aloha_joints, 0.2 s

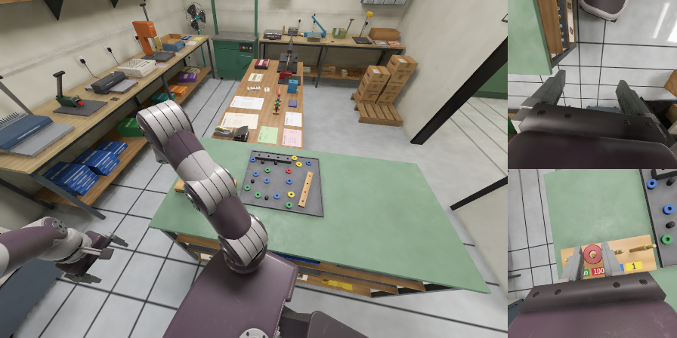R joints 19 39 -2 109 -68 31 -64, 472 -449 195, 13 -56 -82, -97 -24 0, 34. L joints -25 31 1 103 0 44 31, 435 13 212, 0 0 -100, -11 99 0, 94. Torso joints 751. Base. Head -65 50. Camera -24 -71 803, 27 -58 -77, -90 -43 0
[-0.437, 0.548, 0.017, 1.799, 0.005, 0.775, 0.547, 1.00, 0.340, 0.677, -0.031, 1.901, -1.184, 0.548, -1.121, 0.37, 0.751, 0.000, 0.000, 0.000, -1.131, 0.873]

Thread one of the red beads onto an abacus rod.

[-0.437, 0.548, 0.017, 1.799, 0.005, 0.775, 0.547, 1.00, 0.337, 0.694, -0.017, 1.893, -1.218, 0.541, -1.080, 0.26, 0.751, 0.000, 0.000, 0.000, -1.130, 0.873]
